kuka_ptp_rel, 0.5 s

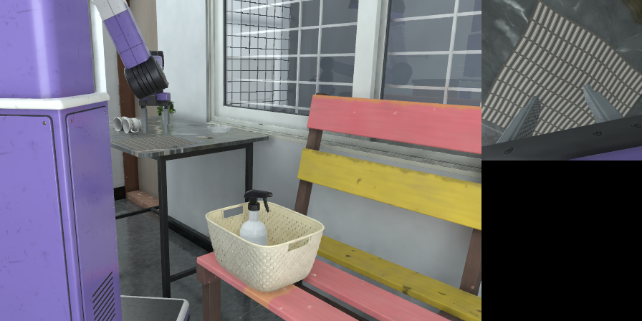R joints -64 -29 59 122 26 -105 16, 594 -91 765, 0 0 -100, 0 -100 0, 70. Torso joints 496. Camera -910 -545 1005, 97 8 -23, 9 -100 1

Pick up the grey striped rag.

PTP_REL {A1 -0.08, A2 -0.58, A3 -2.35, A4 -4.21, A5 -0.75, A6 4.88, A7 0.24}
